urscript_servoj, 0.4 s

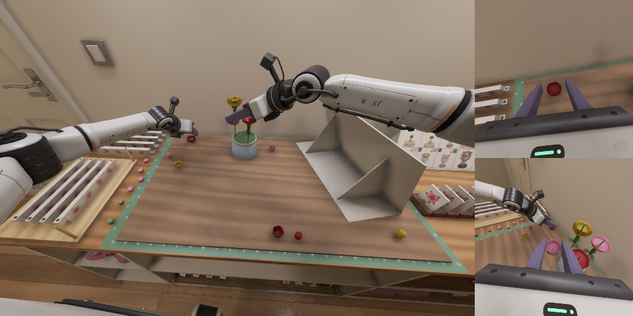R joints 97 21 -95 82 -85 34 3, 621 94 254, 43 70 -58, 85 -52 0, 37. L joints 78 40 -91 63 -123 40 42, 753 341 73, 71 4 -71, 5 -100 0, 60. Torso joints 307. Base. Camera 151 12 520, 71 11 -69, 15 -99 0
servoj([1.6965, 0.3744, -1.6541, 1.4259, -1.4821, 0.5941, 0.0452]) # right
rq_move(181) # right
servoj([1.3660, 0.7050, -1.5958, 1.0972, -2.1457, 0.6942, 0.7345]) # left
rq_move(136) # left
set_torso([0.307])
set_base([0.000, 0.000, 0.0000])

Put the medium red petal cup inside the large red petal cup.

servoj([1.7732, 0.3437, -1.6282, 1.2217, -1.4660, 0.6872, 0.0891]) # right
rq_move(193) # right
set_base([0.000, 0.000, -0.0001])
